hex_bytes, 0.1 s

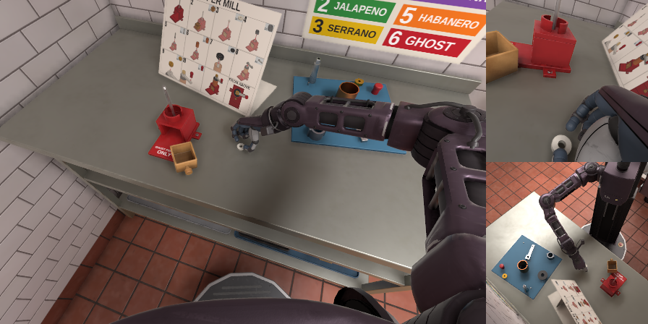R -8 505 384, -32 91 -26, -66 -2 75, 13, tips 14 20 91, 14 55 92, 5 37 57, -8 35 51, -18 34 46. Base. Head -2 57. Camera 514, 0 84 54, 100 0 0

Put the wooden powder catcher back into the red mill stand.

83A7FC7BE8197C67A6BEA8008008008008008008008008148007FA814800800800800800800800800
